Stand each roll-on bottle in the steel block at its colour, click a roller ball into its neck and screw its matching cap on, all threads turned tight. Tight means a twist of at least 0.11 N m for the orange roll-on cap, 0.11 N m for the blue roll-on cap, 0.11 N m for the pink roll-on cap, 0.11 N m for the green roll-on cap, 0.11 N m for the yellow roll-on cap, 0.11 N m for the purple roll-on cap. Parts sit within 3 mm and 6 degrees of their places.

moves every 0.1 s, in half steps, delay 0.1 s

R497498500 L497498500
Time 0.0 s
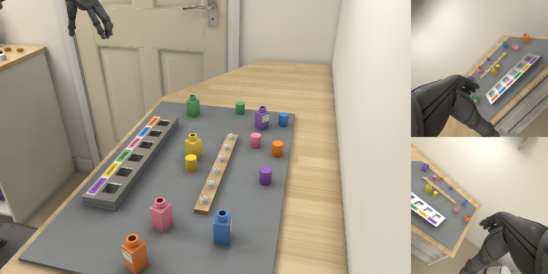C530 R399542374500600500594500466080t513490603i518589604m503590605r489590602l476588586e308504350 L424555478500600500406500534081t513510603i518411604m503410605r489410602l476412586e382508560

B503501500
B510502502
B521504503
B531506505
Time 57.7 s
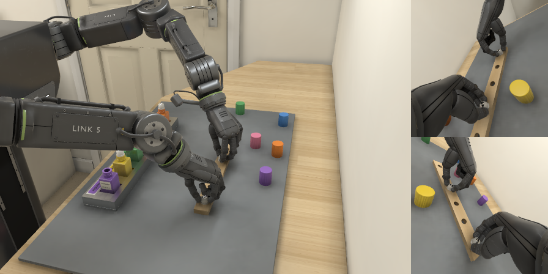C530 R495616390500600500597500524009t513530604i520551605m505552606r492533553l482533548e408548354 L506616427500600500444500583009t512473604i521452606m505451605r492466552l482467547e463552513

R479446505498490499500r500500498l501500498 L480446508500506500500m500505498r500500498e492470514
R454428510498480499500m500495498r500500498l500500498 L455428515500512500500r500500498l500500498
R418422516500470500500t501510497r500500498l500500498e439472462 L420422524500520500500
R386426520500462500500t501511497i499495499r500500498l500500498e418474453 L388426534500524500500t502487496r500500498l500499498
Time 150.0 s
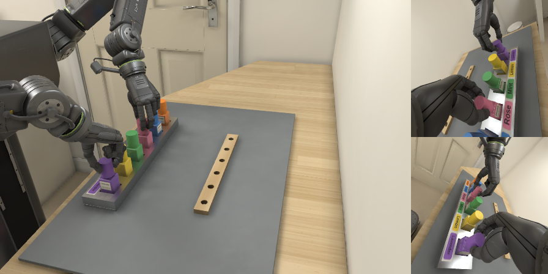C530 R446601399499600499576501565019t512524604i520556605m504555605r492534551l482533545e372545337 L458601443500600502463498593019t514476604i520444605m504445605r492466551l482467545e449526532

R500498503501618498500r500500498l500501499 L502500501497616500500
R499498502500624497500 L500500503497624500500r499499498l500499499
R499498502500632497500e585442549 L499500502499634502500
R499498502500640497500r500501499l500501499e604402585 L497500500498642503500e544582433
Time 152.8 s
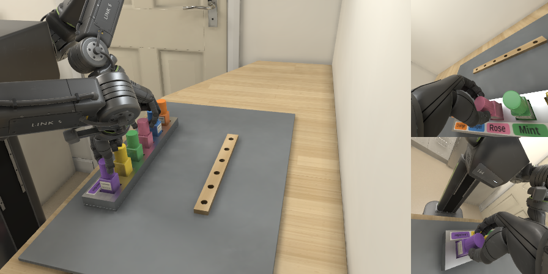C530 R446601399500600501447499585025t513520604i520559605m505557605r492533555l482532550e398546346 L458601442500600500403500476025t513479604i520441605m505443605r492466555l482468550e442514498

R499498502t500499500i500496500m500495500 L499500502t500501500i500504500m501500500
Rt500502500i499500500m500499500 Lt500498499i500501500m500501499
Rt501512497i499497499m500496498r500501499l500501499 Lt501488497i499504499m500505498r500500499l500499499
Rt502522493i499493498m500492496r500500497l501501498 Lt502481495i499506498m499509497r500500498l501500498
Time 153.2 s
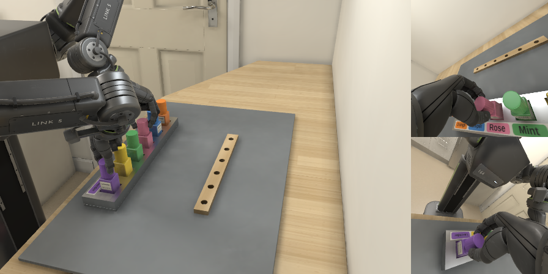C530 R446601399500600500447500585023t513520605i519556605m505555606r492533555l482532550e398546346 L458601442500600500403500476023t513479604i520444605m505444605r492466555l482468550e443514498

Rt502525491i499489497m499489495 Li499507498l501500498
R499498502500514500500t502522492r500500498l501500498 L499500502500514500500i499508498r500500498l501500498e499498509
R499498502498556499500t502522492i499488496m499487495r500500498l500500498e460494480 L500500503499556502500t501484495r500500498l501500498
R497500500497600500500r500500498l500500498 L500500503499600502500r500500498l500500498
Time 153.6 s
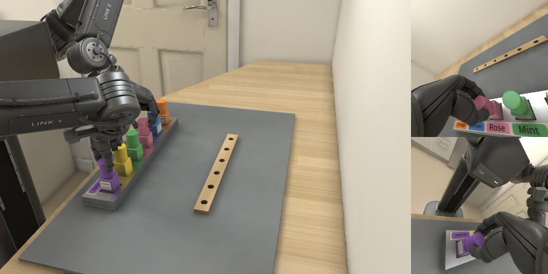C530 R446601399500600500451500587019t513524604i520556605m505555605r492534552l483533547e396546345 L459601442500600500402500480020t513477604i520444605m504445605r492466553l483467547e442514500

R497500500498630499500m500488495r500500498l500500498 L498500503499630502500t501481494i499509498m501509497r500500498l500500498e521518620
R497500500500640500500e399504456 L498500503500640500500t501479493i499510497m501510496r500500498l500500498
R497500500501644498500i498489497r500500498l500500498e404510462 L498500503498644499500t502477492i498511497m500511496r500500498l500499498
R497500500503640500500e419512473 L498502503498642499500r500500498e520556614
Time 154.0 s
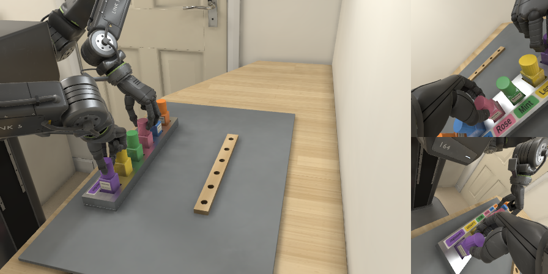C530 R446601399499600498520502598019t512523604i520556605m505555605r492534550l483533545e380545338 L458601442499600501413498549020t513477604i520444605m505445605r492466550l482467545e446517520

R496498502502630497500 L498500503498632499500r500499498
R496498502502618497500r499501499l500501499e467472502 L502500501497618500500t501478492l500499499e531578575
R496500502501614498500 L503500500496612499500e543606561
R498500503501614498500 L503500500497614500500
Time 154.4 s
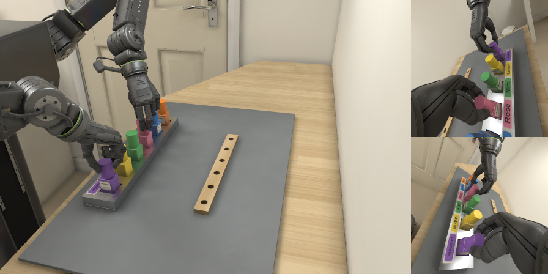C530 R446601399499600499581501558019t512523604i520556605m505555605r492534548l482534543e372542337 L458602442500600502470498595019t513476604i519444605m505445605r492465548l482466543e450529533

R498500503500620497500 L500500503497620500500i499512496r499499499l500499500
R499500502500630497500r500501499l500501500e571444545 L499500502498630503500
R499498502500638497500 L497500500499638504500
R499498502498642499500e610404604 L497500500499644504500e540572418
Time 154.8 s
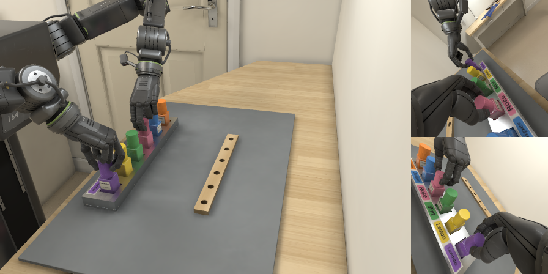C530 R446602399498600501600502492019t512523604i520556605m505555605r491535548l482535543e381534343 L459602442502600502538498593019t514476604i520444605m505445605r491464547l482465543e458548533

R499500502497634498500t502516495i499492498m500491497e601386631 L497500500499636504500t500484495i499508498m500508497e531540407
R499498502495594497500t500505499i500498499m500497499e566402615 L497500500498594503500t500495499i500502499m500502499
R497498500495540497500t500499500i500501500m500501500e526442567 L496500502498538503500t500501500i500499500m500499500
R498498499498468499500t500499500i500502500m500501500 L494500501499466502500t500502500i500499500m500499500
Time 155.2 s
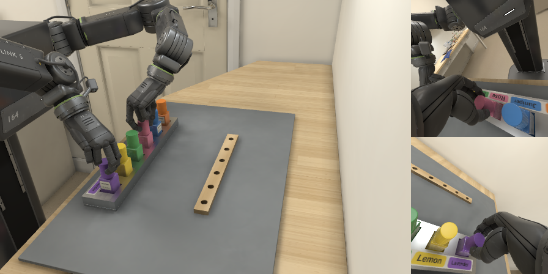C530 R446602399500600501573501432021t512522604i520556605m505555605r492535547l482535543e393519360 L459602442501600500588499548021t514477604i520443605m504444605r491464547l482465543e462553522

R497498500499410502500t501499500i500502500m500502500e438552420 L497500500502410501500t500502500i500499500m500499500e481472562
R497498500500374500500t501498500i500502500m500502500e412612375 L497498500502376501500t500502500i500498500m500498500
R497498500500362500500t500494500i500505500m500506500r500500501l500499501e407648372 L497498500500362500500t500506500i500494500m500494500r500500501l500500501
R500500497500364497500t500495500i500505500r500500503l500498504e413638401 L496496499497364500500t499505500l500502502
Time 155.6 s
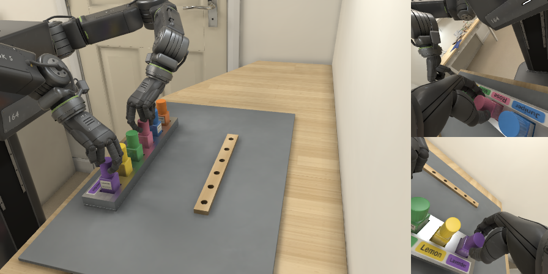C530 R446602400498600501596502473026t512520604i520559605m505558605r492535547l482535543e382532344 L459602443501600502555498583026t514480604i520440605m504442605r491464547l482465543e458546533

R501500496500372497500r500499503l500499503e434608437 L496496499497372500500i500497500m501497500r500502505l501502505
R501498496502382497500i499500500r500499505 L496494502496384502500i500501500m501499500r500501503l500501503
R501496498502392497500m501500500l501499503 L495496504497394500500r501502504l500500502e447384458
R503496500504400498500r500500504 L495498504497400500500r501501503l500500501e474442467
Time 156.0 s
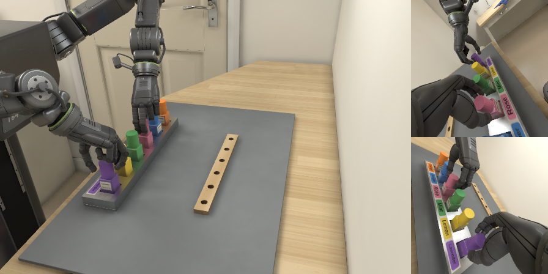C530 R446602399498600499589502545034t512516604i520563605m505563605r492534552l482534546e373546336 L459602442500600502485498599034t513484604i520437605m505437605r491466551l482467547e448525532

R502498501504392498500r500500502 L496498502498392499500l501500501
R503498502501378498500l500500501 L501498498498376499500r500500502l501501503
R503498502501364498500r500500501l500500501 L502496497497364498500
R500498503503358500500t500501500m500498500e591514527 L501496496497358498500t500499500i500501500m500501500
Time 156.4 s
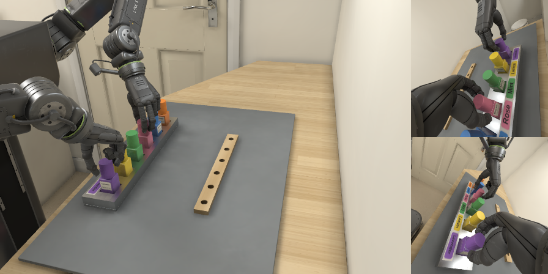C530 R446602399499600498545502589034t512516604i519562605m506563605r492534555l482533549e379551337 L458602443499600502429498570034t513484604i520438605m505437605r492467555l482467549e448521523

R499496504506388499500t500505500i500496500m500495500 L498496499498390496500t500495500i500505500m500505500
R498496506m500495500 L499498502500434497500m500505500
R498496506501474498500t500504500i500496500m500495500 L498498503t500495500i500505500m500505500
Rt500504500i500496500m500494500 Lt500496500i500505500m500505500
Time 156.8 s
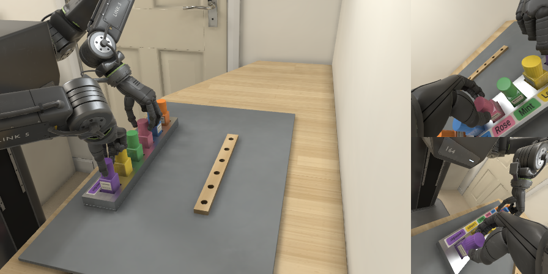C530 R446602399500600500488500599025t512520604i519558605m506557605r492534556l482532550e388552340 L459602442499600500402499519025t513480604i520443605m505442605r492467555l482468550e447518511

Rt500504500i500496500m500494500 Lt500496500i500505500m500505500
R499500502t500499500i500496500m500499499 Lt500498500i499501500m500501500
Rt500503500i501500500m500497499 Lt501489497i499504499m500504498r500499499l500499499
Rt501513497i500497499m499494497r500500499l500500499 Lt502479493i498509497m500508496r500500498l500500498
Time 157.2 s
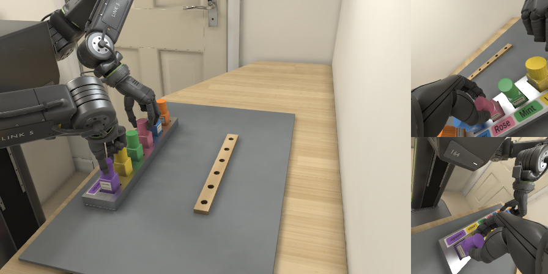C530 R446601399500600500487500599023t512519605i520555605m506555606r492534556l482532550e389552340 L459602442499600500402499518023t513479605i520444606m505444606r492467555l482468550e447518511

Rt502522493i499493497m499490496r500500497l501500498 Lt502476491i498512496m499511495r500500497
Rt502525491i498489497m499487495 Lt502478492l501500498
Rt502523492r500500498l501500498 Lt502477492i498513496m499512495r500500498l501499498
R499498502500502500500r500500498l500500498 L499498502500502500500r500500498
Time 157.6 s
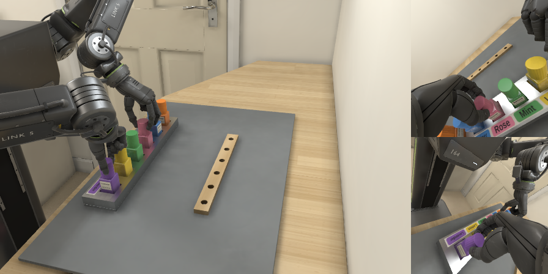C530 R446602399500600500487500599019t513523604i520556605m505554605r492534553l483533548e388552340 L458602442499600500402499518019t513477604i520445605m504445605r492466552l483467547e447518511

R497498500500514500500r500500498l500500498e488492496 L499498502500514500500r500500498l500500498
R497500500500528500500r500500498l500500498 L499498502498530499500
R497500500500540500500 L498498503498540499500r500500498l500500498
R499500502500546500500r500500498l500501498 L498500503498546499500e503510541
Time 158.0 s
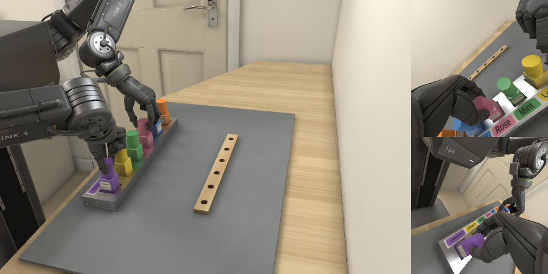C530 R446602399500600500500500600019t512523604i520555605m505554606r492534551l482533545e386551339 L458602442500600500405500531019t513477604i520445605m504445605r492467550l482467545e448519515

R499500502500548500500 L499500502500548500500
R497498500500548500500 L499500502500548500500t500477492r499499499l500499499
R497500500500546500500r500501498l500501499 L499498502500546500500
R499500502500546500500 L499498502500546500500
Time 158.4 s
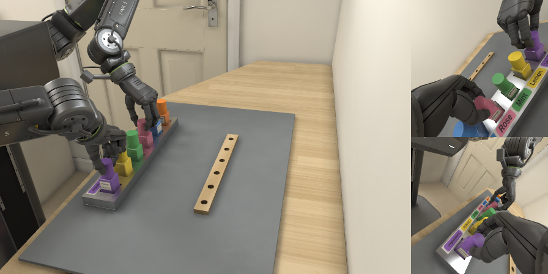C530 R446602399500600500530500595019t512523604i520555605m505554606r492534548l482534543e380550337 L458602442500600500419500558019t513477604i520445605m504446605r491466548l482466544e448521522

R499500502500546500500e473490493 L499498502500546500500
R497498500500548500500 L499498502498548499500m501511496r500499499l500499499
R497500500501548498500 L499500502498548499500
R497500500498548499500r499501499l500501500 L499500502500548500500
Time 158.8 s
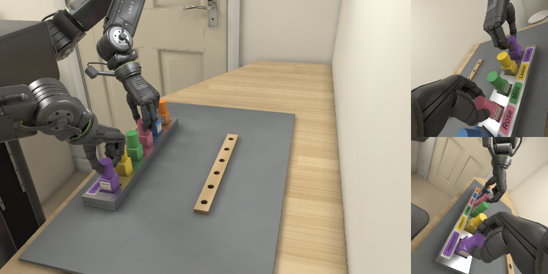C530 R446602399500600500553500585019t512523604i520555605m505554606r492535548l482534543e375549336 L459602442500600500435500576019t513477604i520445605m505445605r492465547l482465543e449524528

R496500502498546499500 L499500502500546500500
R497500500500546500500 L499500502500546500500e506524526
R499500502500546500500 L499500502500548500500
R499500502500548500500 L499500502500548500500
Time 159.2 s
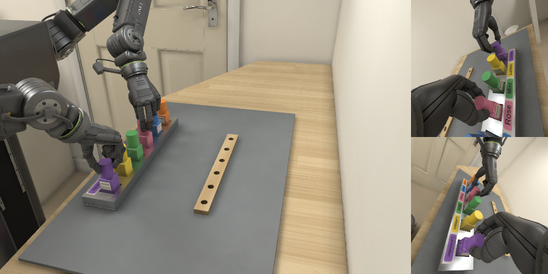C530 R446602399500600500573500568019t512523604i520555605m505554606r491535547l482535543e373547336 L459602442500600501458499591019t513477604i520445605m506445605r492465547l482465543e449527532

R499500502500548500500 L499500502500548500500
R497500500500548500500 L499498502498548499500
R497500500500548500500 L499500502500548500500
R499500502500548500500 L499500502500548500500
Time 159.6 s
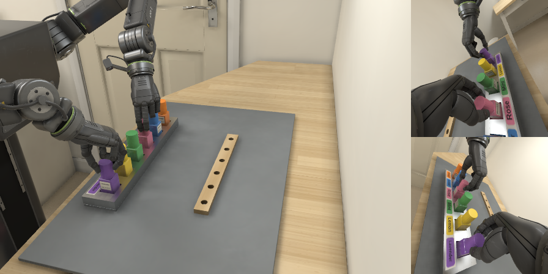C530 R446602399500600500589500545019t511523604i520555605m505554606r491535547l482535543e372546336 L459602442500600500485500599019t513477604i520445605m506445605r492465547l482465543e451532535

R499500502500548500500 L499500502500548500500
R497500500500548500500 L499500502498548499500
R497500500500548500500 L499498502497548500500
R497500500500548500500 L499498502500548500500t498477492r500499500
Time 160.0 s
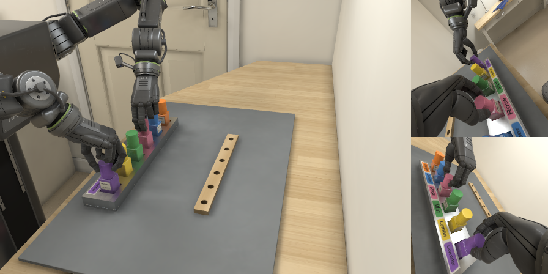C530 R446602399500600500598500520019t509523604i520555605m505555606r491535547l482535543e375544337 L459602442500600500512500599019t515477604i520444606m506446605r492465547l482465543e455541537

R499500502500548500500t507522492i498489496r500501500 L497500500500548500500e518540488
R497500500500548500500 L497500500500548500500
R497500500500548500500 L497500500500548500500
R497498500500546500500t509523492e538468526 L499500502500548500500t495477491
